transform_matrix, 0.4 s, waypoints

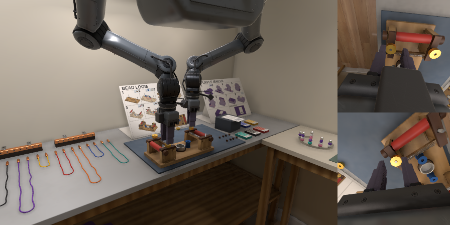R 287 -247 119, 0 0 -100, -90 44 0, 34. L 187 -36 118, 0 0 -100, 100 -9 0, 34. Base. Camera -459 417 457, 78 -56 -28, -57 -82 2
right matrix: -0.435 -0.900 -0.002 0.287 -0.900 0.435 0.004 -0.247 -0.002 0.003 -1.000 0.119; gripper: 0.034
left matrix: 0.092 0.996 0.000 0.187 0.996 -0.092 -0.004 -0.036 -0.004 0.001 -1.000 0.118; gripper: 0.034
base: 0.000 0.000 0.000

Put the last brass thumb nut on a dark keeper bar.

right matrix: -0.066 -0.998 -0.005 0.380 -0.998 0.066 0.003 -0.281 -0.003 0.005 -1.000 0.114; gripper: 0.031
left matrix: -0.355 0.935 0.002 0.240 0.935 0.355 -0.004 -0.036 -0.005 0.000 -1.000 0.144; gripper: 0.038
